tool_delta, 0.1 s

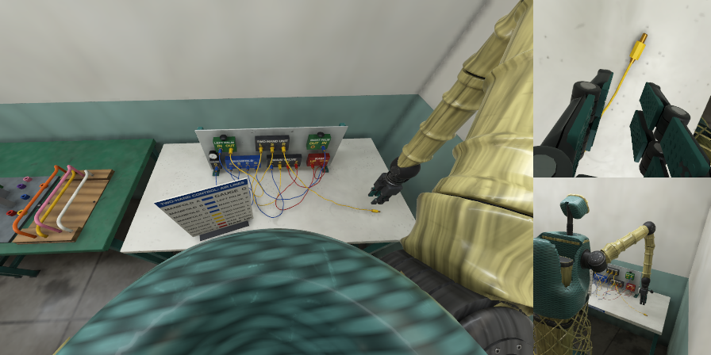R 513 735 397, 7 100 0, -1 0 -100, 30. Base. Head -10 55. Camera 865, 0 82 57, 100 0 0

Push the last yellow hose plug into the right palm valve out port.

R515507533499500513500 B500500500
